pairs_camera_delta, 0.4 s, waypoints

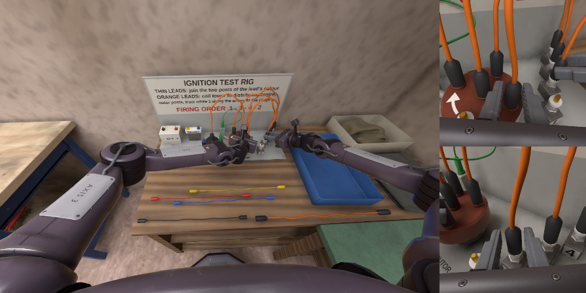R 256 -60 777, -62 -22 76, 73 -51 45, 29. L 141 -45 740, 36 -34 87, 92 29 -26, 24. Base. Head -3 48. Camera 645, 0 -66 -75

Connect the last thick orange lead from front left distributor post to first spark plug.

R: position x=+83 y=+55 z=-74 rotation rx=+0.0 ry=-0.1 rz=+0.0 | L: position x=-28 y=+34 z=-58 rotation rx=-0.1 ry=+0.0 rz=+0.0 grip=+4 | base forward=+0 left=+0 turn_left=+0.0
